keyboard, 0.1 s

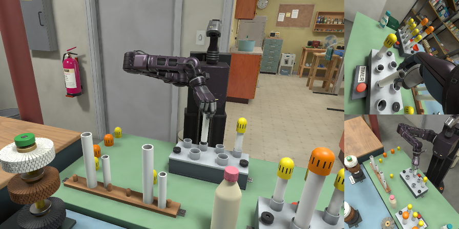R 147 333 839, 0 100 0, 55 0 -84, 18, tips 13 23 104, 20 54 105, 4 54 105, -9 36 47, -18 35 43. Base. Camera 1451, 1 37 93, 100 -3 0

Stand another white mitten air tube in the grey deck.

> a1 f3 k1 x14
